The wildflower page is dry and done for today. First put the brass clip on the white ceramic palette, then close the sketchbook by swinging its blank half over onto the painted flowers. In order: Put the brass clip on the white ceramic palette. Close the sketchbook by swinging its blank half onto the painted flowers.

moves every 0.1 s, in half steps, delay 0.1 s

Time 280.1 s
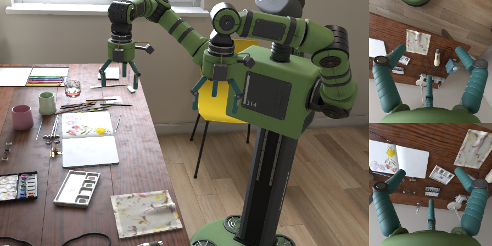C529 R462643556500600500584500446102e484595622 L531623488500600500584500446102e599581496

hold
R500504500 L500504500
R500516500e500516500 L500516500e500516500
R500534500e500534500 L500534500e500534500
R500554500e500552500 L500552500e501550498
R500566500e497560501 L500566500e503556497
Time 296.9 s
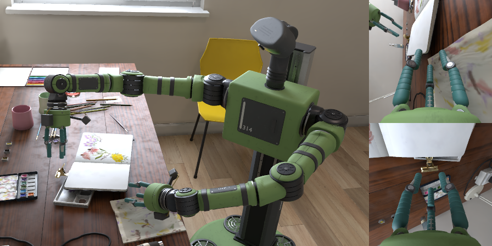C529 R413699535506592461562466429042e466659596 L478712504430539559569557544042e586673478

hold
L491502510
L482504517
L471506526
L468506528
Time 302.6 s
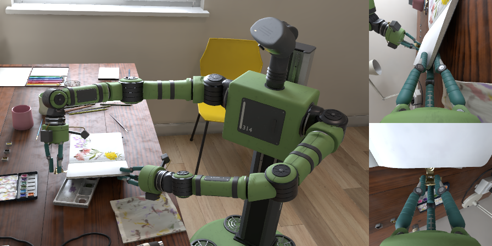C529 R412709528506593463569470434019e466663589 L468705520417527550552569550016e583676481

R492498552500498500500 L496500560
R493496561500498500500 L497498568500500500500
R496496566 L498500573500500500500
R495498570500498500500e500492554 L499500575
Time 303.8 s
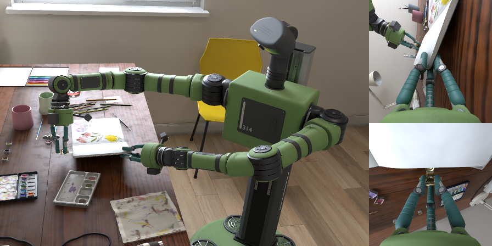C529 R410709557508593464572469437019e468662610 L466705552415527546550569552016e572667491

R498496547500494500500 L502500559500496500500e475490534
R497498541500492500500 L503500558501494498500e480488531
R500498534500490500500 L504500554501492498500e479484533
R502498526500488500500 L505500550501490498500e482498530
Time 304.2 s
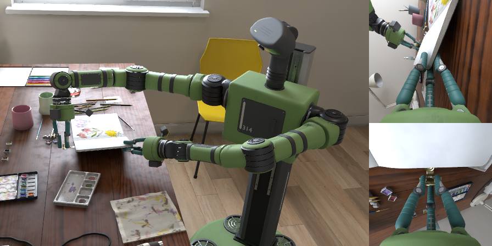C529 R410709565509593464574469440019e468662614 L466705562413527542548569554016e568665497

R503498518502488501500 L506500540502490501500e489514522
R503498509502490501500 L507500530503492499500e496528511
L505498518e501526504
hold
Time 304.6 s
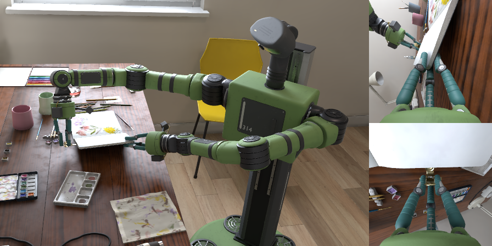C529 R410709568511593465578470445019e469661614 L467705569411527537544569557016e565666501

hold
R500498500 L504500501
hold
hold
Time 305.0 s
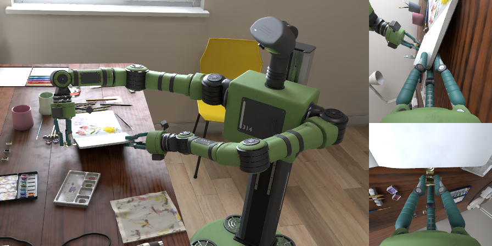C529 R410709568512593465578470445019e469661614 L467705569411527536544569557016e565669502

R498498499
R494498498
R490498499
R488498498499500502500
R484498499
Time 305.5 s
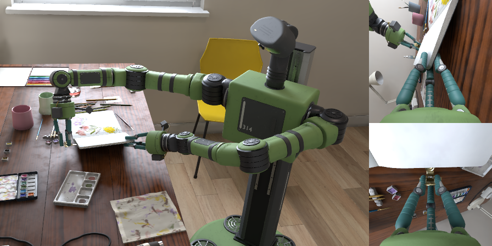C529 R410709568512593465578469445019e468661613 L467705569411527536544569557016e565669502

R484500499
R480500498
R479500500
R477500499 L511498504500502500500
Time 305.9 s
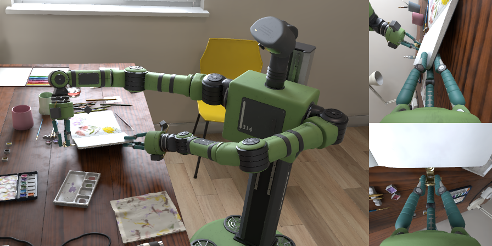C529 R409710568513593465578468446019e468661611 L466705569411527536544569557016e565669502

R475500500
hold
R479500502
R502500501500500500500 L502500501500500500500
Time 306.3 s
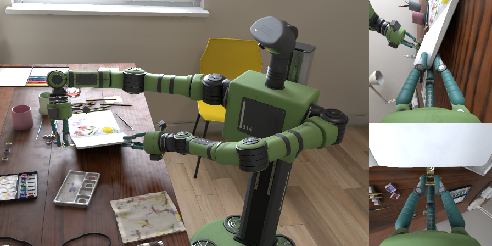C529 R408710568514593465578467446019e467661607 L465705568410527535543569557016e565669503

hold
hold
hold
hold
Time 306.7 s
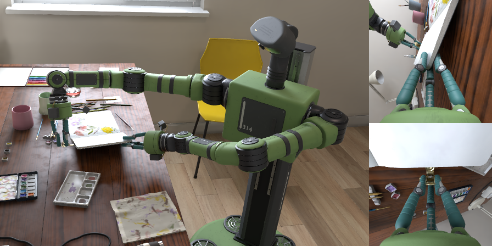C529 R408710568514593465578468446019e467661607 L465705569410527535543570558016e565669503

hold
L505498497
L509498497e508508488
L513496498
L515496499
L515498499
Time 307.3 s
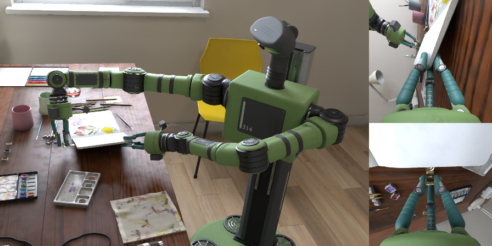C529 R409710568515593465578467446019e467661607 L465705569410527535543570558016e565670502

L513498500
hold
hold
R494498500498492506500 L513498500
R496498499498486508500 L515496500
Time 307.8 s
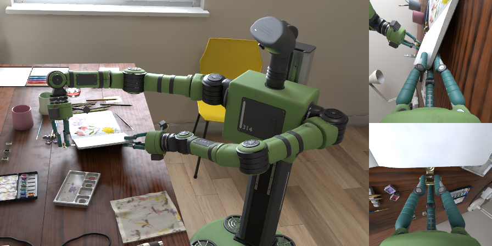C529 R409710567516592465577467446019e467661608 L466705569410527534543570558016e565670502

R497498497496480511500 L517496499
R495496496496476513500 L519496500
R495496496496474513500
R493496496495474515500
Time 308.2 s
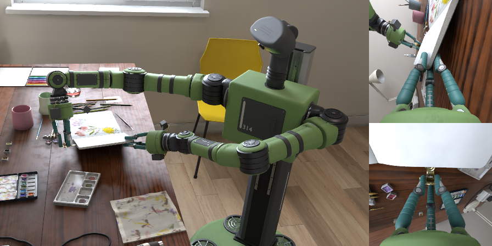C529 R410709567516592465582468453019e467661608 L467705568410527534542570558016e566670502

R493496496495474515500
R493496496493474517500
R493496496493472517500
R491496495493472517500
